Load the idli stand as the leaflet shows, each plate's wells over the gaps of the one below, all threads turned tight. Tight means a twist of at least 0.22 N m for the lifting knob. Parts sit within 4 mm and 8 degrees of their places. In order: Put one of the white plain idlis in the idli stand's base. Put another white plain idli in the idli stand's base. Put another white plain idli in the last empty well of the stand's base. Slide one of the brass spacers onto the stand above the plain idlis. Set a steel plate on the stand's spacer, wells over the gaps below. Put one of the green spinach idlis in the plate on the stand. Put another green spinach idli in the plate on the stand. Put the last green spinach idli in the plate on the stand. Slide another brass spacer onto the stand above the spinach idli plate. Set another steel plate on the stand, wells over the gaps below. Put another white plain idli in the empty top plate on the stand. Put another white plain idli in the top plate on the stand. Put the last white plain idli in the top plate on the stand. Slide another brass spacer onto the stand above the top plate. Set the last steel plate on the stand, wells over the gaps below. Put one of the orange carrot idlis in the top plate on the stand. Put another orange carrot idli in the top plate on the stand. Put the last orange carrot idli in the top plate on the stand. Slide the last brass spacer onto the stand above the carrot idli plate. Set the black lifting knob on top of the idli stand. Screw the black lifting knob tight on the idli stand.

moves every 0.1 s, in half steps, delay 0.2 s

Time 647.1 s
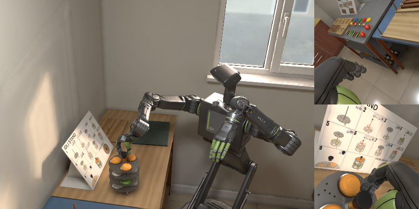C527 R463738584500600500424500565035t515522624i524571625m507572625r490543556l478542551e495690643 L571691525501600501563499578096t515512623i521394624m504394625r487393622l472396602e650685537

R501498504500436500500t500499500i500502500r500499504l500499503
R502498507500414500500r500499503l501497504
R503498505498402499500r500497504l500499505
R501496502498396499500r500498504l500500503
R501498502501396498500l500500503
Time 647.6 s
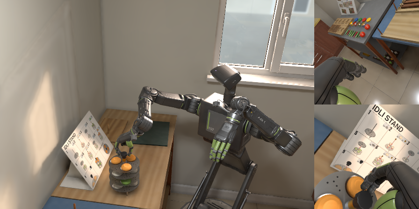C527 R463738584500600500400500510038t515520624i524573625m507574625r490541561l478539556e490686659 L572691525501600501563499578096t515512623i521394624m504394625r487393622l472396602e650685537

R501498502501396498500r500500502e482522582
R502498501498396499500r500500502
R501496502498402499500l501500501
R499498502498410499500r500501502
R498498501498414499500
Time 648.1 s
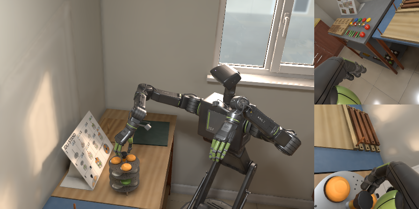C527 R463738585500600501430500428038t515520624i524574625m507574625r490539565l478539558e485691677 L571691525501600501563499578096t515512623i521394624m504394625r487393622l472396602e650685537

R498498501500416500500
R500496500500416500500e493536471
R502496501500410500500e495546451
R501500502500408500500t500502500i500497500m500497500
R501500502500420500500t501504500i500499500m500498500r500500499
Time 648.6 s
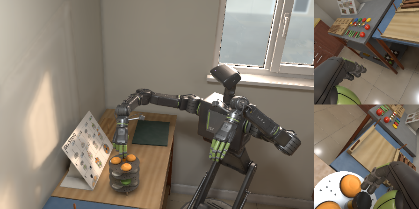C527 R462737585500600500505500400038t515520624i524574625m507574625r490540566l479539559e483700679 L571691525501600501563499578096t515512623i521394624m504394625r487393622l472396602e650685537

R502498501500438500500t500503500i500498500m500497500r500499500
R504498501500464500500t500504500i500496500m500495500r499500500
Rm500495500r500500501
Rt500498500i500496500m500495500
Rt500498500i500496500m500499500
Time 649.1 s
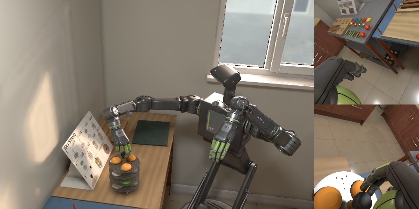C527 R462738585501600500557500418030t515524624i524569625m507569625r490540566l479539559e485705664 L571691525501600501563499578096t515512623i521394624m504394625r487393622l472396602e650685537

Rt501503500i500499500m500498499r500500499
Rt501509498i500498499m500496498r500500498l500500499
Rt501512498i499497499m500494498r500500497l500500497
R501496502499502502500t501508498m500495498r500500497
R501496502499520502500r500500497l501500497
R502498501500544500500r500500497
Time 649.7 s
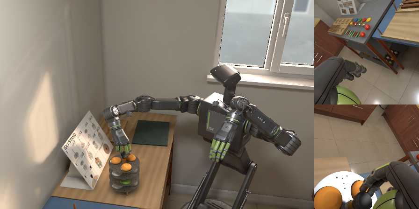C527 R462738585500600500557500418027t515525624i524567625m507567625r490540564l479539557e485705664 L571691525501600501563499578096t515512623i521394624m504394625r487393622l472396602e650685537

R502498501500568500500t500508498i500496499m499494498r500500497l501501498
R503496503500586500500
R503496503498592499500r500500497l500500498e499482558
R504498501498590501500t501510498i499496499l500500498
R504498501500588500500t502511498i499495499m500493498r500501497l500500498
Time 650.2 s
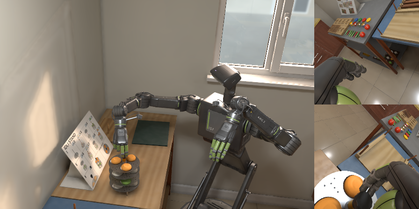C527 R462738585500600500495500400027t514525624i524567625m506567625r490540560l479540554e483704679 L571691525501600501563499578096t515512623i521394624m504394625r487393622l472396602e650685537

R504498501500590500500
R504498501500594500500l500501499
R504498501502598501500r499501499e507470452
R504498501502604501500
R504498501502606501500
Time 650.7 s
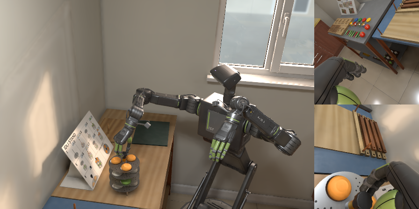C527 R463738585500600499426500432026t515526624i524567625m506568625r491541557l479541552e484699680 L571691525501600501563499578096t515512623i521394624m504394625r487393622l472396602e650685537

R502498501502606501500r500502499l500501499e520482402
R502498501502608501500
R502498501502604501500e534490397
R504498501502586499500e538480415
R504498501502566499500t501508498i499496499m500495498e537476433
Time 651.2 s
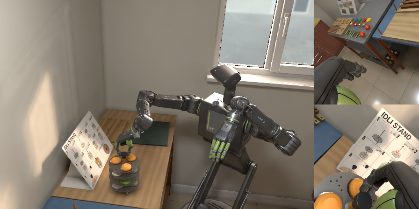C527 R462738584500600499403500525026t515526624i524567625m506567625r490543556l478542550e488694658 L571691525501600501563499578096t515512623i521394624m504394625r487393622l472396602e650685537

R504498501502542501500t500503500i500499500m500498500e529480454
R504498501502522501500t500499500i500501500m500501500
Rt501497500i500503500m500503500
R501498502t501495500i500505500m500504500
hold
